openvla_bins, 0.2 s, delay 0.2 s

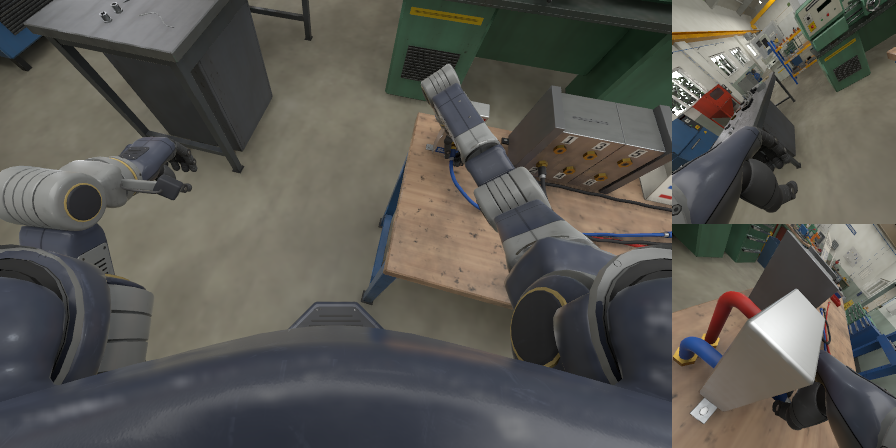R 345 -203 746, -1 47 88, 98 17 -8, 11, tips 14 34 125, 23 61 126, 4 59 125, -13 55 123, -28 55 109. L -298 -95 506, 1 21 98, 0 98 -21, 25, tips 15 -27 124, 21 -67 125, 5 -67 125, -12 -68 121, -27 -70 109. Base. Head 0 66. Camera 1521, 0 -41 -91

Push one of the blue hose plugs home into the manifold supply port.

129 125 129 128 128 128 1 128 129 127 128 128 128 128 128 128 128 128 128 128 128 128 128 129 128 128 128 128 68 128 128 128 128 128 128 128 128 128 128 128 128 128 128 128 128 128 128 128 128
